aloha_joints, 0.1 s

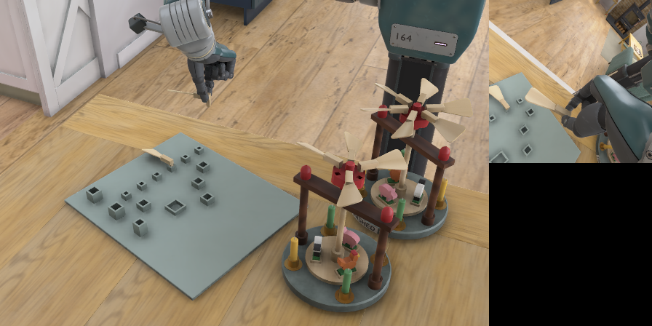R joints 124 61 -126 97 -59 115 28, 404 -340 231, 2 1 -100, -100 -6 -2, 0, tips 15 38 124, 16 58 125, 7 45 63, -10 42 56, -22 42 51. Torso joints 640. Base. Camera 1322 143 869, -72 -32 -62, -40 92 0
[2.158, 1.071, -2.192, 1.684, -1.023, 2.005, 0.494, 0.00, 0.015, 0.038, 0.124, 0.016, 0.058, 0.125, 0.007, 0.045, 0.063, -0.010, 0.042, 0.056, -0.022, 0.042, 0.051, 0.640, 0.000, 0.000, 0.000]

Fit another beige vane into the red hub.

[2.187, 0.927, -2.182, 1.665, -0.952, 2.006, 0.492, 0.00, 0.017, 0.052, 0.119, 0.019, 0.042, 0.120, 0.007, 0.045, 0.063, -0.011, 0.042, 0.056, -0.022, 0.042, 0.051, 0.639, 0.000, 0.000, 0.000]
